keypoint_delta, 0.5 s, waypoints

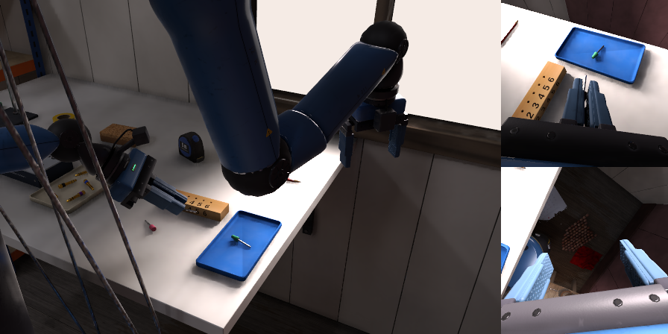R 237 424 791, 6 99 11, 96 -8 26, 94. L -135 492 715, 79 62 5, -12 23 -97, 9. Camera 569, 0 50 87, 100 -1 0

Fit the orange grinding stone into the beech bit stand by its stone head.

R500500500 L518470535470528497487520466
